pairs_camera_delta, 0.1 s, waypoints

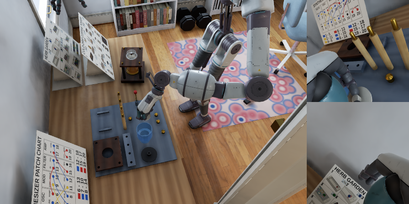R -437 -501 1251, 0 60 80, -91 33 -24, 119, tips 21 -14 152, 30 130 154, 6 130 155. L -43 80 1306, -2 62 78, 61 -61 51, 3, tips 24 -40 133, 27 -72 135, 9 -55 80. Base. Camera 1162, -1 -60 -80

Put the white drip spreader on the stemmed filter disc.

R: position x=+0 y=+0 z=+0 rotation rx=-0.2 ry=+0.1 rz=+0.0 thumb thumb_x=+0 thumb_y=+0 thumb_z=+0 index index_x=+0 index_y=+0 index_z=+0 middle middle_x=+0 middle_y=+0 middle_z=+0 | L: position x=-8 y=-63 z=-29 rotation rx=+0.0 ry=+0.2 rz=-0.7 grip=-3 thumb thumb_x=+0 thumb_y=-4 thumb_z=-2 index index_x=+0 index_y=+3 index_z=-2 middle middle_x=+0 middle_y=+0 middle_z=+0 | base forward=+0 left=+0 turn_left=+0.0
